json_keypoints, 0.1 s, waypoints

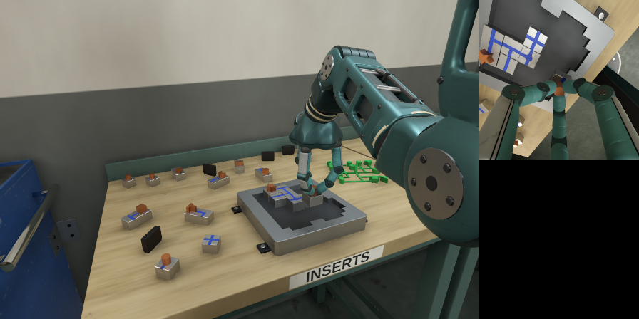R 404 -47 109, 0 0 -100, -100 -9 0, 10, tips 0 -13 151, 12 7 152, -11 6 151. Base. Camera -42 223 366, 91 -23 -36, -27 -96 -5
{"arm": {"points": [403.4, -46.4, 229.1, 418.5, -45.6, 109.2, 388.9, -48.1, 109.1], "thumb": [0.0, -13.2, 151.4], "index": [12.0, 6.9, 151.7], "middle": [-10.7, 6.2, 151.4]}, "base": [0.0, 0.0, 0.000]}

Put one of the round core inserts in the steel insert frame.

{"arm": {"points": [403.0, -45.8, 226.3, 417.1, -44.4, 106.3, 389.9, -46.8, 106.2], "thumb": [0.0, 5.7, 140.4], "index": [-12.9, -8.0, 133.7], "middle": [12.9, -7.6, 134.5]}, "base": [-0.3, 0.0, 0.000]}
